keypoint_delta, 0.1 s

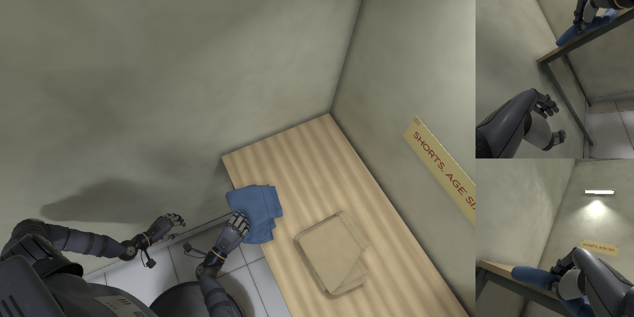R -93 1095 339, 41 40 82, 42 -88 22, 4, tips 16 34 125, 22 54 126, 4 52 126, -12 46 121, -28 49 109. L -350 1254 334, 40 89 20, -56 41 -72, 36, tips 15 -21 124, 21 -72 126, 4 -72 125, -13 -73 122, -28 -75 109. Base. Camera 1916, -8 89 46, 100 9 0

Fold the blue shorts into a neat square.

R501502501503495500499503498t503537483i497480491m500492495r500499499l500502500 L500500500503498503498502497t500501500i500499500m500499501r500500500l500500500 B500500500
